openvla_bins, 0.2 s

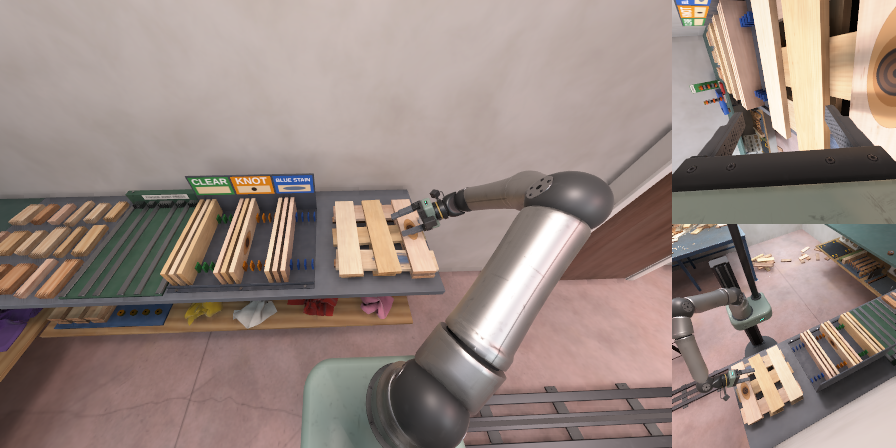R 227 3 803, -85 36 39, 53 57 63, 96. Base. Camera 739, 0 -67 -74

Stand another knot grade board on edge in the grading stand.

164 129 126 128 109 142 223 128 128 128
